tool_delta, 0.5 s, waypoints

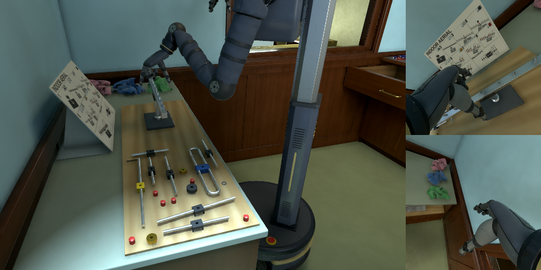R 97 77 1694, 0 100 0, -91 0 42, 96, tips 15 -12 123, 21 106 124, 4 106 125, -13 107 122, -28 104 102. L -206 324 1112, 0 100 0, 96 0 26, 72, tips 15 12 123, 16 -105 124, 6 -43 75, -10 -40 66, -21 -39 59. Base. Camera 1298, 0 46 89, 100 1 0

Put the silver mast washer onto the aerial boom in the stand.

R500500500 L427500480499501482468t500480496i500529484m500500500r500500500l500500500 B500500500
